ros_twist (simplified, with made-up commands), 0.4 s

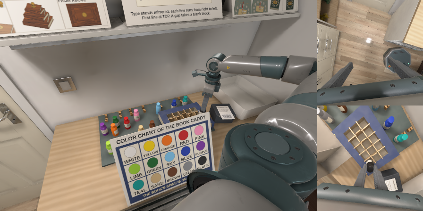R 345 -650 161, 0 0 -100, 34 -94 0, 23. L 435 545 332, 0 0 -100, 0 -100 0, 128. Base. Head -45 42. Camera 112 -60 696, 52 -53 -67, -71 -71 0

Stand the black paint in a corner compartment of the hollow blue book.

right_twist: {linear: {x: 0.000, y: 0.000, z: -0.087}, angular: {x: 0.00, y: 0.00, z: 0.00}}
right_gripper: {position: 0.000}
left_twist: {linear: {x: 0.000, y: 0.000, z: 0.000}, angular: {x: 0.00, y: 0.00, z: 0.00}}
left_gripper: {position: 0.128}
cmd_vel: {linear: {x: 0.000, y: 0.000}, angular: {z: 0.000}}
head: {pan: 0.00, tilt: 0.00}
